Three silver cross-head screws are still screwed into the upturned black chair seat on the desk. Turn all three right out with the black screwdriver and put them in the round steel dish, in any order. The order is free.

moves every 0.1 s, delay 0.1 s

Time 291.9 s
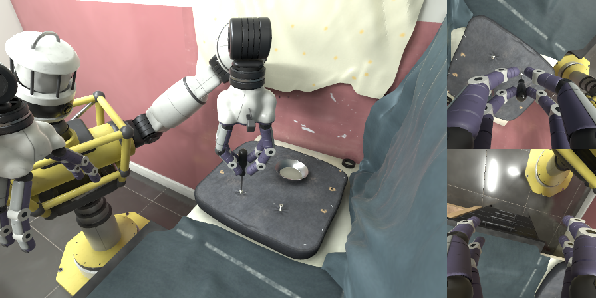C536 R389622361500600500524500597202t529383735i529616735m471616735r471384735e314593289 L517611391503600500402503479012t529519735i529482735m471477735r471523735e503569501

L511503506498448496500e489487509
L510503508498447496500e488486509
L508503509498447495500e487486508
L506503510499449495500e486485507
L503503511499447495500e484484505
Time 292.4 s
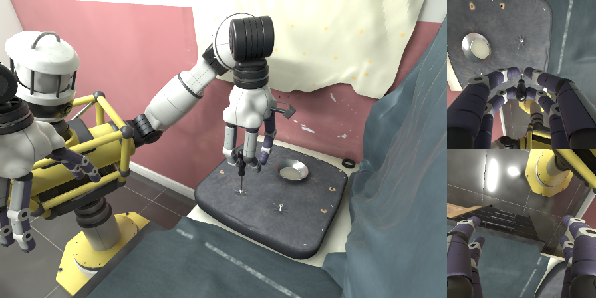C536 R389622361500600500524500597202t529383735i529616735m471616735r471384735e314593289 L522611396508600504463507407012t529519735i529482735m471477735r471523735e496561503

L502503512499448495500e484485505
L500503512500449495500e483485503
L497503511500449495500e482484501
L495503510500448495500e480483500
L493504509500447495500e478483499
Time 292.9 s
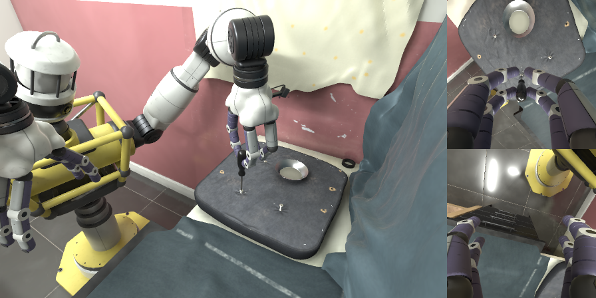C536 R389622361500600500524500597202t529383735i529616735m471616735r471384735e314593289 L521610402507599511556505417012t529519735i529482735m471477735r471523735e486553504

L492504507500448496500e478484497
L490504505500449496500e478484495
L490504504501449496500e480486495
L490504501501451496500e488491495
L491504499501453497500e496497497
